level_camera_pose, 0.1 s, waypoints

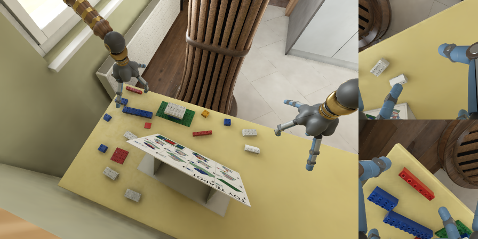R -261 751 590, 1 100 0, 93 -1 -36, 136, tips 0 -78 179, 146 0 158, 0 78 179, -146 0 158. L 482 665 275, 0 100 0, 100 0 0, 106, tips 0 62 179, 146 0 158, 0 -63 179, -146 0 157. Base. Camera 1493, 0 89 46, 100 0 0
R435688397501600500593499464136t500500500i500500500m500500500r500500500 L621666319500600500600500500106t500500500i500500500m500500500r500500500 B500500500

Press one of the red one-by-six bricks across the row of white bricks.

R435692398501600500593499463115t500512500i500500499m500488500 L621666319500600500600500501105r501500501 B501500500
